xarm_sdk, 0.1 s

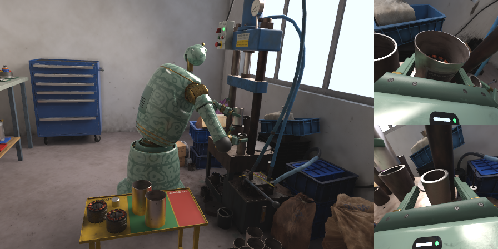R 604 -110 571, 97 24 -10, 24 -97 0, 87. L 707 91 680, 76 -59 -28, -58 -81 13, 83. Base. Camera -397 -1532 1141, 36 89 -28, 93 -36 5
right.set_servo_cartesian([603.9, -110.1, 570.6, 177.7, -84.5, 16.2])
right.set_gripper_position(675)
left.set_servo_cartesian([706.5, 91.1, 680.2, 155.7, -72.2, -12.3])
left.set_gripper_position(640)
base.move(0.0, 0.0, 0.0)

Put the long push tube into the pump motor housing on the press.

right.set_servo_cartesian([625.2, -105.3, 567.8, 177.8, -84.4, 16.6])
left.set_servo_cartesian([707.7, 92.2, 681.2, 148.1, -71.4, -5.0])
left.set_gripper_position(560)
